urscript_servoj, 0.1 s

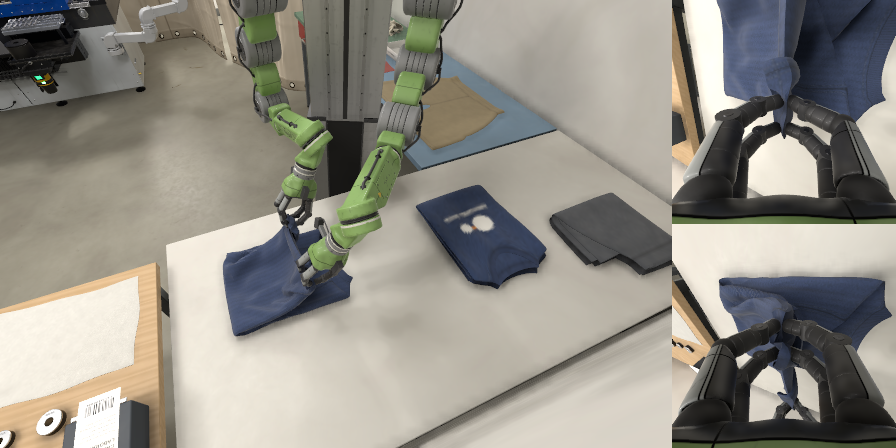R joints -34 -27 21 113 111 123 53, 367 -136 134, 34 -30 -89, -32 86 -41, 0, tips 18 -10 145, 18 6 143, -18 7 143, -18 -10 145. L joints -17 4 48 41 55 -99 -15, 545 -52 135, 4 -44 -90, -46 79 -41, 1, tips 18 9 144, 18 -8 144, -18 -10 145, -18 7 144. Torso joints 838. Base. Camera 920 46 817, -63 -5 -78, -7 100 -1
servoj([-0.5983, -0.4769, 0.3663, 1.9803, 1.9409, 2.1419, 0.9216]) # right
rq_move(254) # right
set_thumb([0.018, -0.010, 0.145]) # right
set_index([0.018, 0.006, 0.143]) # right
set_middle([-0.018, 0.007, 0.143]) # right
set_ring([-0.018, -0.010, 0.145]) # right
servoj([-0.2968, 0.0671, 0.8455, 0.7073, 0.9601, -1.7355, -0.2694]) # left
rq_move(254) # left
set_thumb([0.018, 0.009, 0.144]) # left
set_index([0.018, -0.008, 0.144]) # left
set_middle([-0.018, -0.010, 0.145]) # left
set_ring([-0.018, 0.007, 0.144]) # left
set_torso([0.838])
set_base([0.000, 0.000, 0.0000])

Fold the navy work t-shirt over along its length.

servoj([-0.6824, -0.4534, 0.3248, 1.9394, 1.9330, 2.1133, 1.0343]) # right
rq_move(255) # right
set_thumb([0.019, 0.013, 0.131]) # right
set_index([0.018, -0.025, 0.123]) # right
set_middle([-0.018, -0.025, 0.123]) # right
set_ring([-0.018, 0.024, 0.122]) # right
servoj([-0.2617, 0.0358, 0.8247, 0.7213, 0.9746, -1.7109, -0.3284]) # left
rq_move(255) # left
set_thumb([0.018, -0.014, 0.131]) # left
set_index([0.018, 0.025, 0.123]) # left
set_middle([-0.018, 0.025, 0.122]) # left
set_ring([-0.018, -0.025, 0.122]) # left
set_base([0.000, 0.000, 0.0003])
